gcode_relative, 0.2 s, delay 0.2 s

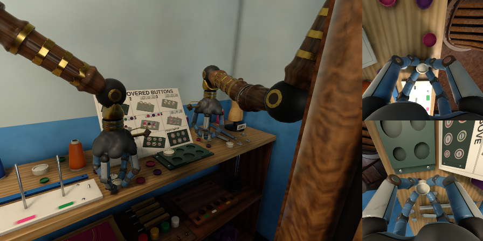R 605 -243 67, 1 -1 -100, 74 -67 1, 38, tips 0 -29 179, 28 0 179, 0 28 179, -29 0 179. L 454 206 22, 0 0 -100, -59 -81 0, 31, tips 0 25 179, 26 1 179, 0 -26 178, -25 1 179. Base. Camera -100 281 392, 84 -45 -29, -46 -89 4

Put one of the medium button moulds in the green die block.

T1 G91 G1 X-2.3 Y37.7 Z-1.3 A0.2 B0.0 C1.7 S23.0
T2 G91 G1 X0.0 Y0.0 Z0.0 A0.0 B0.0 C0.0 S16.3
